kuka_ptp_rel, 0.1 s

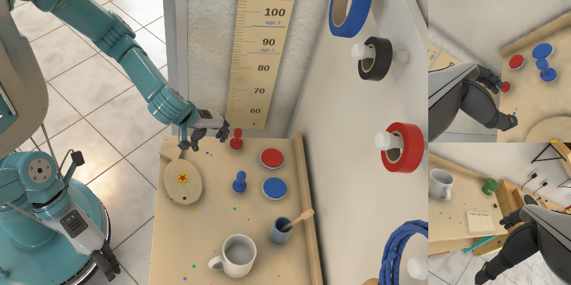R joints 95 2 -114 97 -133 75 -70, 472 45 235, 0 0 -100, 100 0 0, 96, tips 15 -12 123, 21 106 124, 4 106 125. L joints 1 33 -6 108 -5 -94 86, 384 447 121, 0 0 -100, -26 -97 0, 59, tips 15 -9 124, 23 -85 125, 6 -82 125. Torso joints 308. Camera 824 -25 1047, -38 43 -82, 70 71 4

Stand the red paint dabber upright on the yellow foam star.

R: PTP_REL {A1 -0.05, A2 -0.02, A3 -0.03, A4 -0.06, A5 -0.03, A6 -0.04, A7 0.00}
L: PTP_REL {A1 -0.05, A2 1.51, A3 1.76, A4 -2.22, A5 1.90, A6 2.33, A7 -1.28}
L: GRIP(44.4)
L: SET_thumb({thumb_x -0.1, thumb_y 1.4, thumb_z 0.1})
L: SET_index({index_x 0.0, index_y 1.0, index_z 0.0})
